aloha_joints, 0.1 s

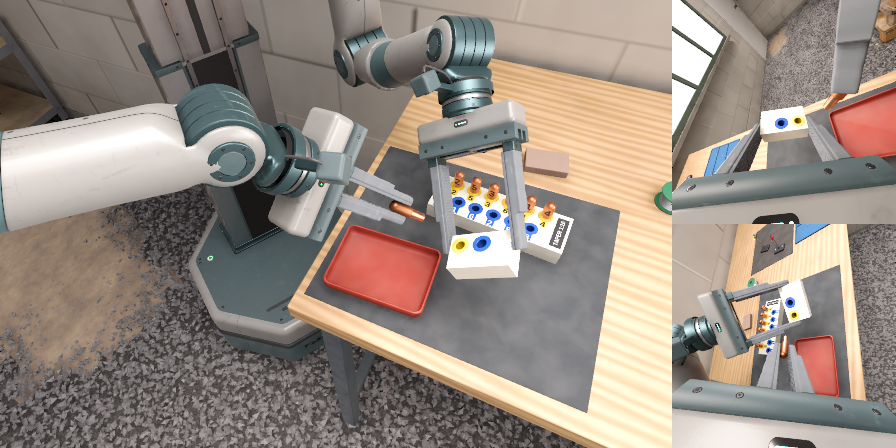R joints 74 33 -96 113 -111 39 64, 543 53 1002, 12 67 -73, 37 -71 -60, 14. L joints 6 2 -4 121 21 -73 123, 629 128 966, 74 -37 -56, -66 -53 -53, 80. Torso joints 843. Camera 826 -166 1451, -54 25 -80, 51 86 -7
[0.102, 0.037, -0.076, 2.116, 0.365, -1.274, 2.146, 0.62, 1.286, 0.572, -1.672, 1.970, -1.939, 0.684, 1.123, 0.11, 0.843]

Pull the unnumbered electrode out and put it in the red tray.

[0.142, 0.002, 0.002, 2.007, 0.459, -1.289, 2.223, 0.54, 1.258, 0.590, -1.708, 1.989, -2.069, 0.632, 0.987, 0.00, 0.844]
